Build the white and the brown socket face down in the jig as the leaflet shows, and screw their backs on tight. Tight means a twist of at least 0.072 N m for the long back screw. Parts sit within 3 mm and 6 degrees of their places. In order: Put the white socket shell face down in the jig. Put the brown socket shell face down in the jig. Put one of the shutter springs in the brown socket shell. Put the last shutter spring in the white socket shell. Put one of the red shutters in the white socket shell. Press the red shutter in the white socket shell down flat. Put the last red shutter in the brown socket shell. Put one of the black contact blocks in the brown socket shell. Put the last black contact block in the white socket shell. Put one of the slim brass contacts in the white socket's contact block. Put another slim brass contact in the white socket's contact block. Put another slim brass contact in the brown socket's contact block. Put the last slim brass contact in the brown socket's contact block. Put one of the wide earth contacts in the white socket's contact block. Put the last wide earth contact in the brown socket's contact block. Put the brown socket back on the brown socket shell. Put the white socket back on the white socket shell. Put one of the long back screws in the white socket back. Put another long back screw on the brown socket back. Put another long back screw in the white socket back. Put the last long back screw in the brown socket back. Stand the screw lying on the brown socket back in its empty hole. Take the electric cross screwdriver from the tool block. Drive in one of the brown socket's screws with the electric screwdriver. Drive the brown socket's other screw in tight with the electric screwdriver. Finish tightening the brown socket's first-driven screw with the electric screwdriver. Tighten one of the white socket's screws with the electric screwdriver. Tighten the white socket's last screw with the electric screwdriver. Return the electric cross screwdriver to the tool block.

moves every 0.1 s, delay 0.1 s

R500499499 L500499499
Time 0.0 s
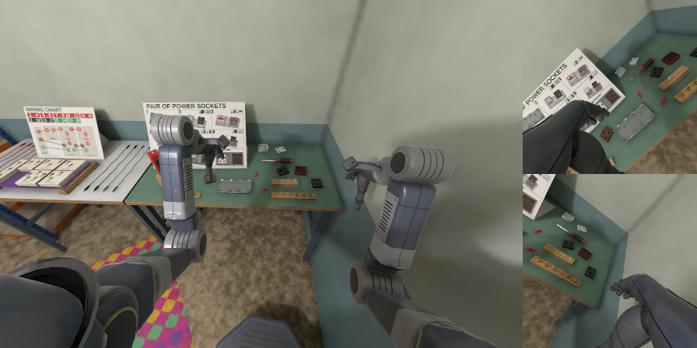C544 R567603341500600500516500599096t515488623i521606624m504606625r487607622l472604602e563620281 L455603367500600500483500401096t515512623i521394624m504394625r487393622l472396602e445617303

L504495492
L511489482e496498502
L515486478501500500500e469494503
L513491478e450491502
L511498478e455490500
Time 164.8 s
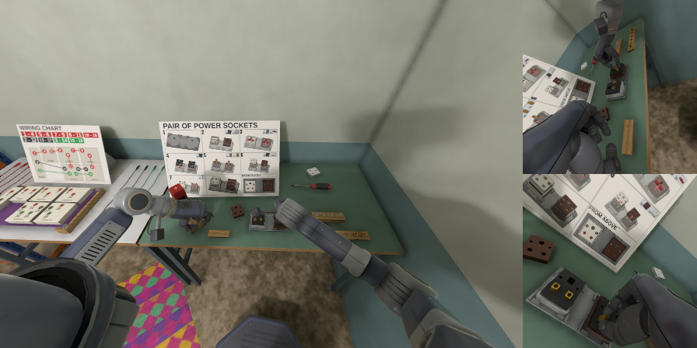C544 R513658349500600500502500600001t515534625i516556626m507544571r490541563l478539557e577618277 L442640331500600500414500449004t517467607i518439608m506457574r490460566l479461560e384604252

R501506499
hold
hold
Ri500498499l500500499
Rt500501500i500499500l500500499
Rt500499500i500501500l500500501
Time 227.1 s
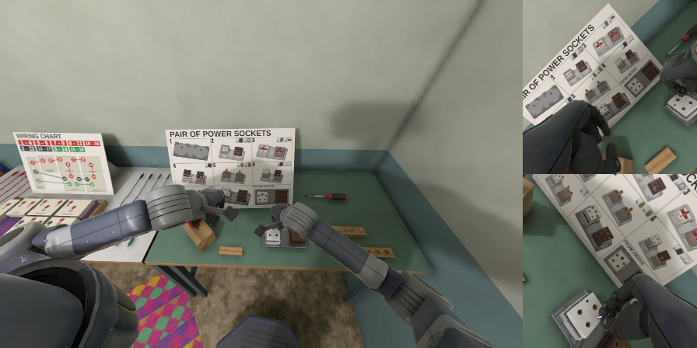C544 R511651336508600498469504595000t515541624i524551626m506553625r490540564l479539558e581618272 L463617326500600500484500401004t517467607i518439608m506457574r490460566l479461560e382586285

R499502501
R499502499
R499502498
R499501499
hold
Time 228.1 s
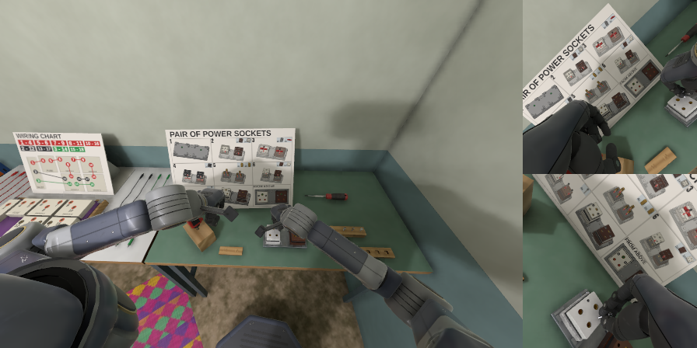C544 R512653336508600498469504595000t515541624i524551626m506553625r490540564l479539558e581619271 L463617326500600500484500401004t517467607i518439608m506457574r490460566l479461560e382586285

R499506499
R499504499
hold
hold
hold
Rt500501500i500499500m500501500
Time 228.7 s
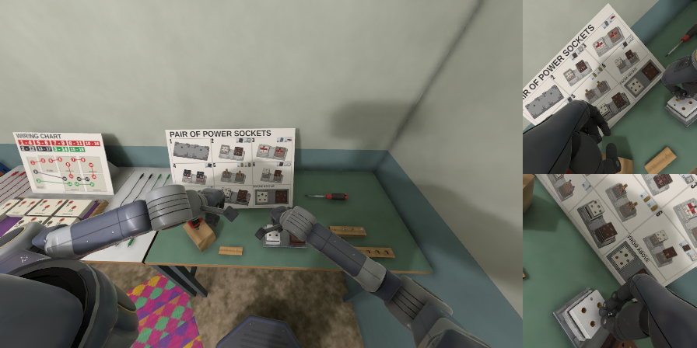C544 R512656336508600498469504595000t515541624i524551626m506553625r490540564l479539558e580620270 L463617326500600500484500401004t517467607i518439608m506457574r490460566l479461560e382586285

Rt500495500i501506500m500506500r500500501
Rt500489500i501514501m500511500l500500501
Rt500487500i500514500m500511500r500500502
Rt500491500i499510499l500500501
Ri499506499
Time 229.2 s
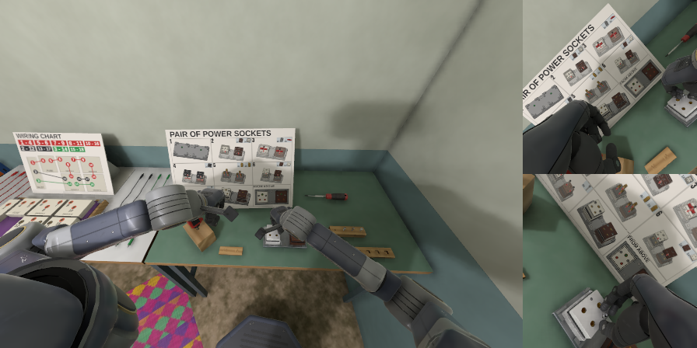C544 R512656336508600498469504595016t515531625i525562626m506563625r490540565l479539559e580620270 L463617326500600500484500401004t517467607i518439608m506457574r490460566l479461560e382586285

Ri500502500
hold
R499492499
R500478499e503491511
R511471500t500503500i500498500m500499500e510489508
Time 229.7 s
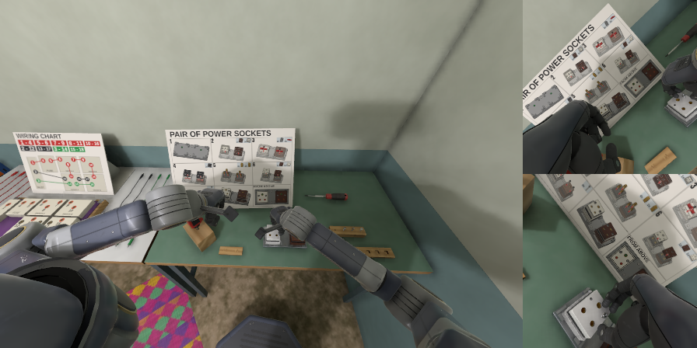C544 R512654336508600498469504595024t515527624i524567626m506566625r490540566l478539559e580620270 L463617326500600500484500401004t517467607i518439608m506457574r490460566l479461560e382586285

R529473501500500501500r500500499l501500499e520491494
R545481501l501500500e526495480
R552489501501500501500t500502500i500498500m500499500e526498472
R554496502501500502500t500501500m500498500r500500501l500500501e524499468
R554500502500500502500
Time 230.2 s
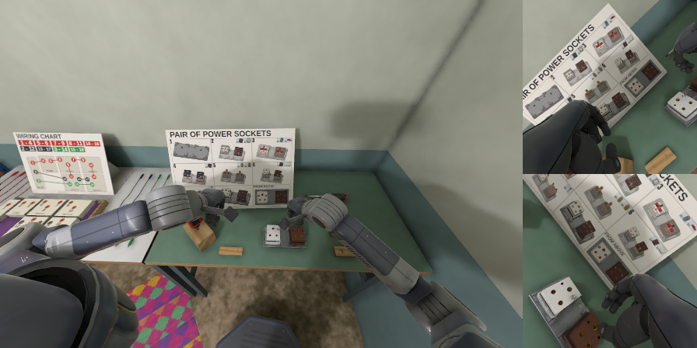C544 R526643337506600499469503595020t515530624i524565626m506565625r490540565l479539559e591616264 L463618326500600500484500401004t517467607i518439608m506457574r490460566l479461560e383587285

R554502502500500501500t500499500
R553503502500500501500
R554504502500500502500e514494476
R554506502e513492479
R550510502501500501500e508495483
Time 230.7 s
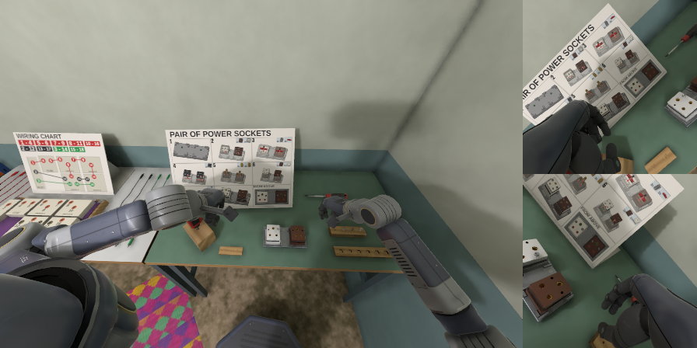C544 R559644339502600499469501595018t515530624i524563626m506563625r490540566l479539560e600615248 L463617326500600500484500401004t517467607i518439608m506457574r490460566l479461560e382586285

R542517502501500501500e503499487
R529523501500500501500
R514527500
R503523499
hold
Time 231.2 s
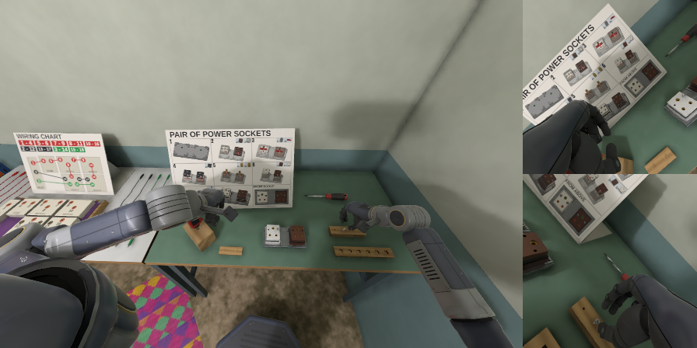C544 R579654340500600500468500595018t515530624i524563626m506563625r490540566l479539560e600616241 L462618326500600500484500401004t517467607i518439608m506457574r490460566l479461560e382586285

R499501499
hold
hold
R500506498
R501512498501499500500
R500514499
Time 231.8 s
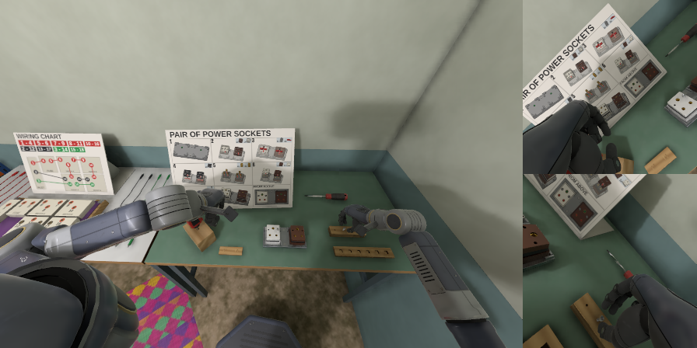C544 R579658340500600500468500595018t515530624i524563626m506563625r490540566l479539560e599617240 L463618326500600500484500401004t517467607i518439608m506457574r490460566l479461560e382586285

R499512499
R498507499
hold
hold
Rt500504500i500495500m500496500
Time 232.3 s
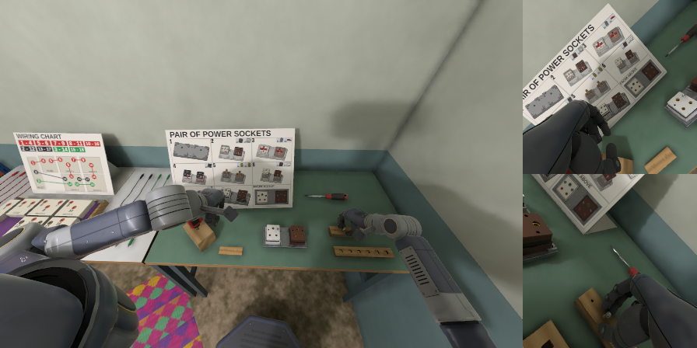C544 R580664340500600501468500595018t515530624i524563626m506563625r490540566l479539560e597619239 L463618326500600500484500401004t517467607i518439608m506457574r490460566l479461560e382586285

Rt500505500i500494500m500495500
Rt500505500i500493500m500495500
Rt500505500i500493500m500495500
Rt500505500i500493499m500495500
Rt500505500m500495500
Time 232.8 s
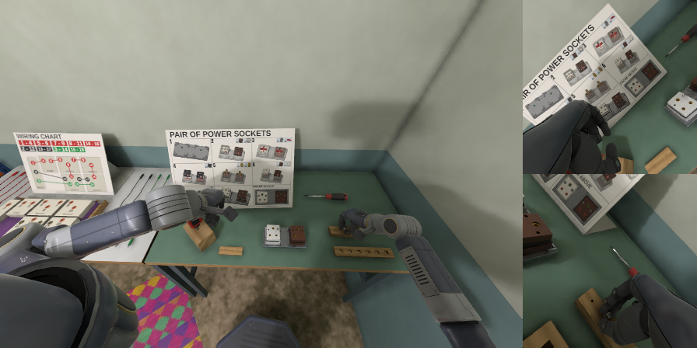C544 R580663340500600501468499595004t515536625i524554626m506556625r490540566l479539560e597619239 L463618326500600500484500401004t517467607i518439608m506457574r490460566l479461560e382586285

Rt500505500m500495500
R499495499t500502499i499499500m500499500r500500499
R499489499t500502499i499499500l500500499
R499483499t500503499i499497500m500499499r500500498
R499482499l500500498e509492505
